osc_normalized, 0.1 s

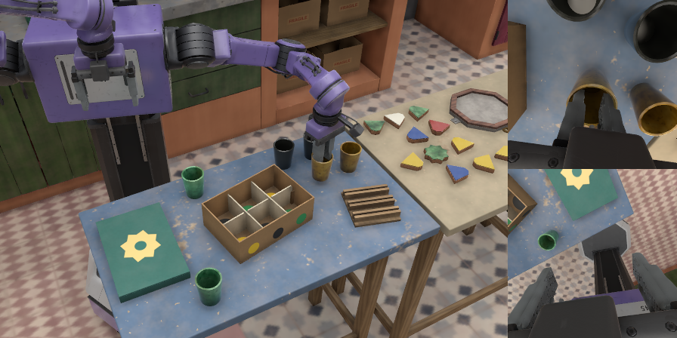R 356 51 346, 0 0 -100, 0 -100 0, 94. L 321 545 88, 0 0 -100, -51 86 0, 20. Base. Camera 1323 226 1010, -72 10 -68, 14 99 -1

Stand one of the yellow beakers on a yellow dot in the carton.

[0.000, 0.000, 0.000, 0.000, 0.000, 0.000, -1.00, 0.031, -0.083, 0.096, 0.000, 0.000, 0.098, 0.53, 0.000, 0.000, 0.000]
